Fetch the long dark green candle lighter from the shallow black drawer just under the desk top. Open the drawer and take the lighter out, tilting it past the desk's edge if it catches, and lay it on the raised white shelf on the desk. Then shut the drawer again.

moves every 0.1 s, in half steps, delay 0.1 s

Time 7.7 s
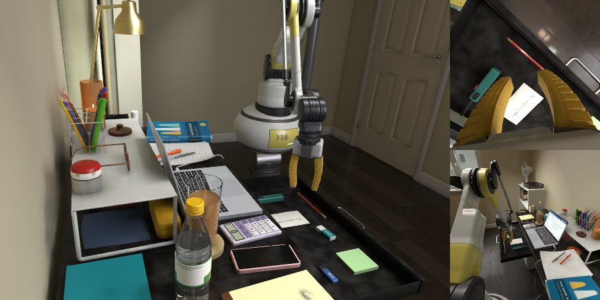C521 R570628503507600506591496459048e567496578

R452496511503538498500
R456496510504536499500
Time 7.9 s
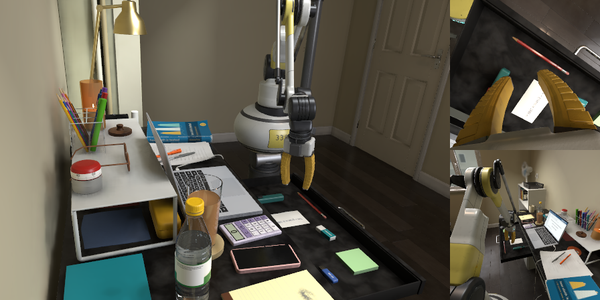C521 R566628504508599506586496449048e565495579

R460496508504536499500
R461496507504536499500
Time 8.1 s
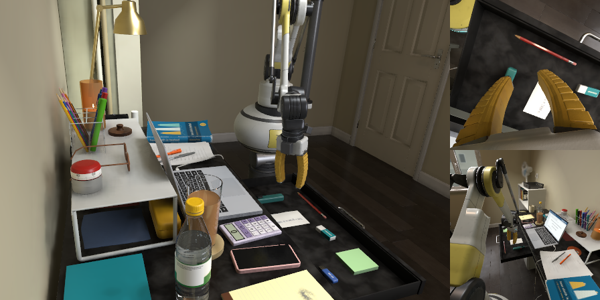C521 R560627506510599507575497434048e561495579

R464496508504536499500
R465498505503538498500
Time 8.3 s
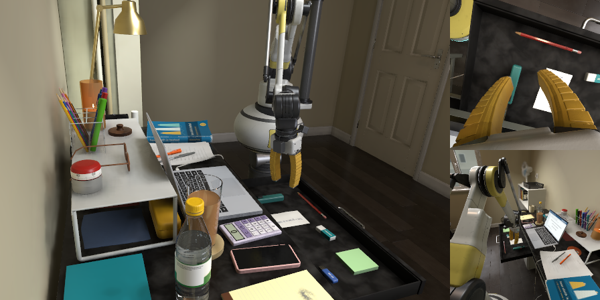C521 R557627506511599507569497427048e560495580

R467498505503538498500
R470498506506536498500
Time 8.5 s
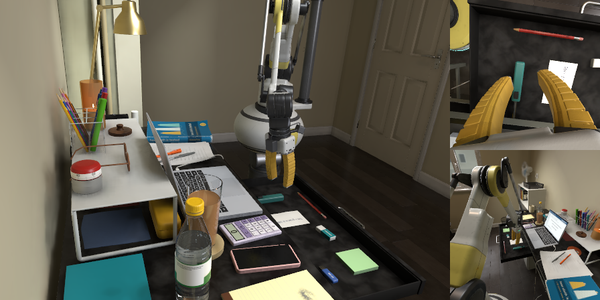C521 R553627507513599506557497418048e557494580

R472498505504534499500
R473498504503530498500
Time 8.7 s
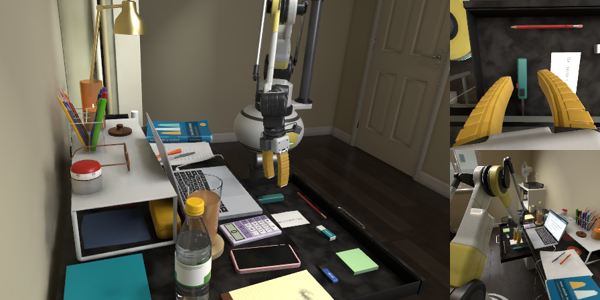C521 R550626508515599506545499411048e555494581

R482498502502522499500
R488500501502514499500
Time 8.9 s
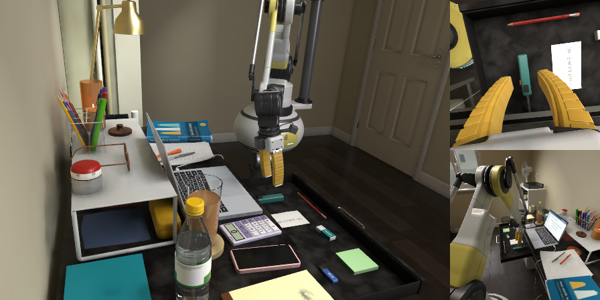C521 R547626508516598506535499406048e554494581

hold
hold
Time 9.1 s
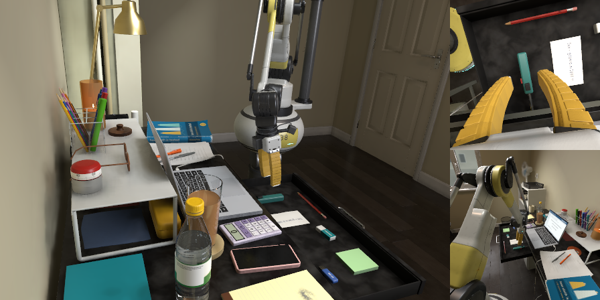C521 R546626508517598505531500405048e552494581

hold
R503508501501500502496
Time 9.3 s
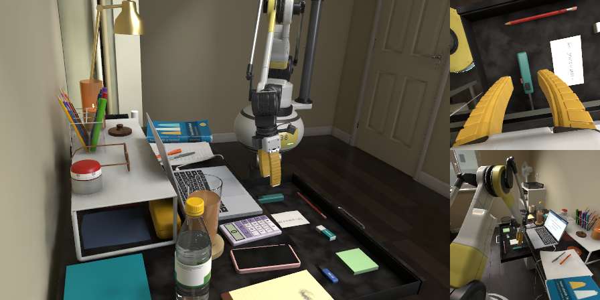C521 R546626508517598505531500405048e552494581

R504520502
R507538503
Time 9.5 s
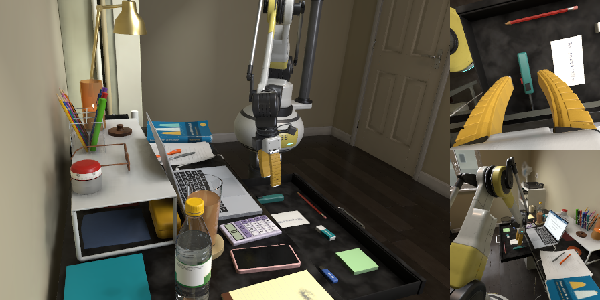C521 R547628508516598506531500405048e553495580

R508550504
R508550502
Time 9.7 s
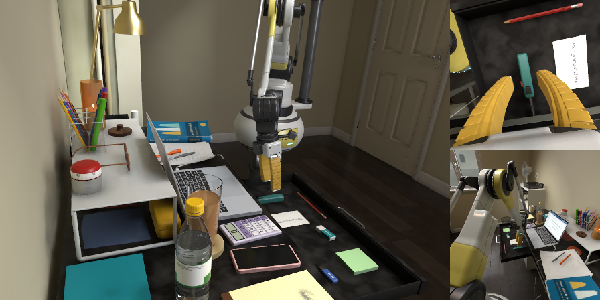C521 R548632509516598506531500405045e553497579

R508544502
R507540503
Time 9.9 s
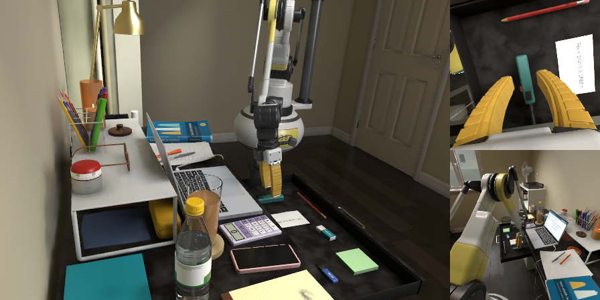C521 R549637509516598506531500405045e552500576

R505536504
R504530502
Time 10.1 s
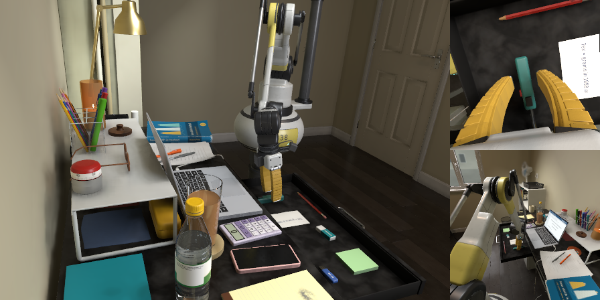C521 R549642509516598506531500405045e552503574

R503522501
hold
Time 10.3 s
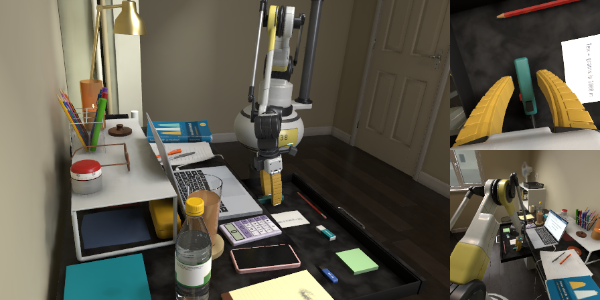C521 R550645509516598506531500405045e552506572

hold
R500504500500500500490
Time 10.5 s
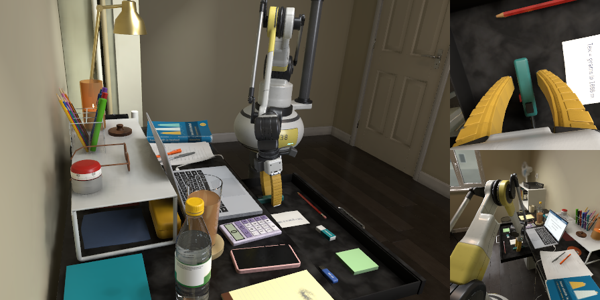C521 R550645509516598506531500405045e552506572

R500504500500500500490
R500502500500500500490
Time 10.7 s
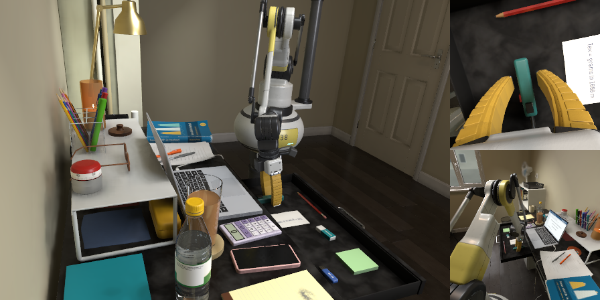C521 R550645509516599505531500405045e552506572

hold
hold
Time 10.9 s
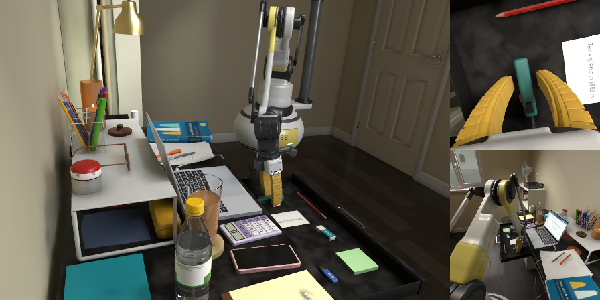C521 R550645509516599505531500405043e552506572

R500502500500500500464
hold
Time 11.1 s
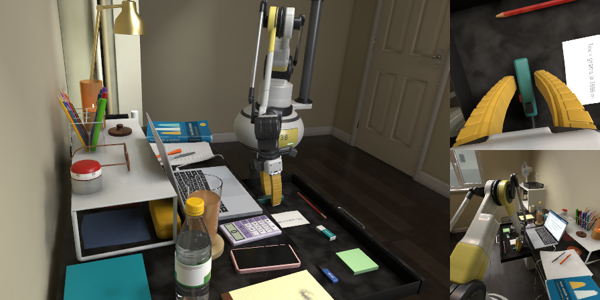C521 R550645509516599505531500405036e552506572

hold
hold
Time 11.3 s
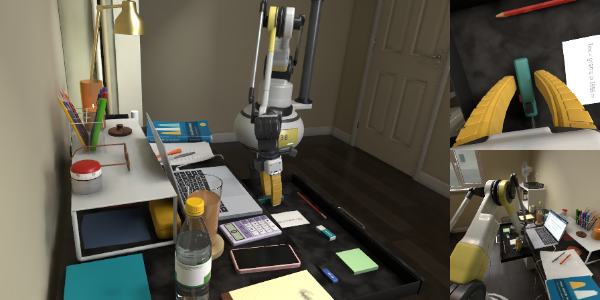C521 R550645509516599505531500405031e552506572

R500502500
hold
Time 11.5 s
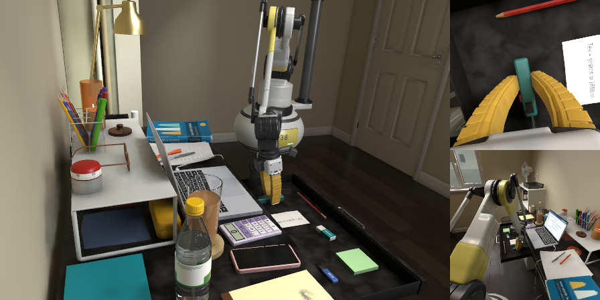C521 R550645509516599505531500405022e552506572

hold
R504500502501500497500
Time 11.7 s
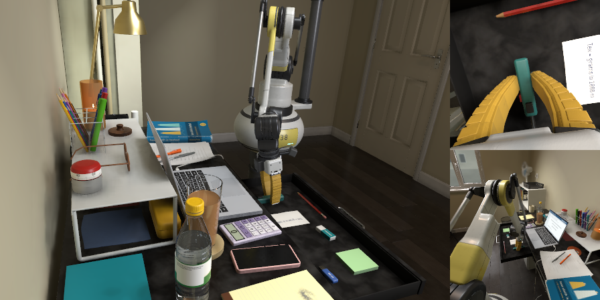C521 R550645509516599505531500405021e552506572

R509490503503500493500
R519480506503500491500
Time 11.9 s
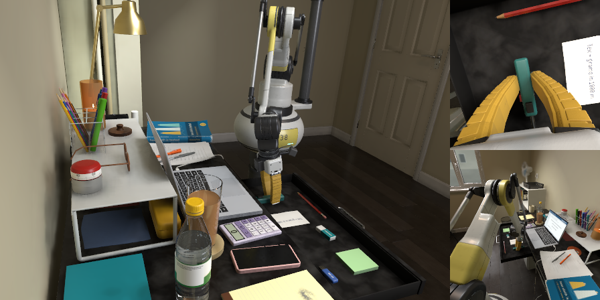C521 R550645510517598506531500405021e552506572

R528472510504500488500
R543470514504500488500
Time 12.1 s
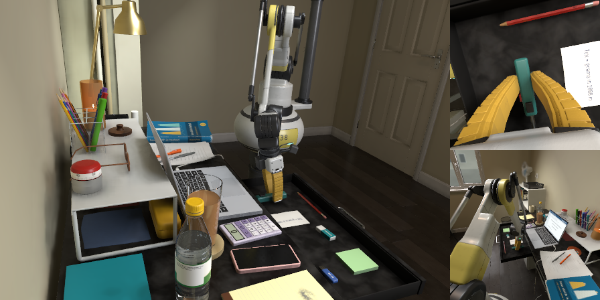C521 R554641511522597507531500405021e553504574

R560474520504500488500
R571474522504500488500
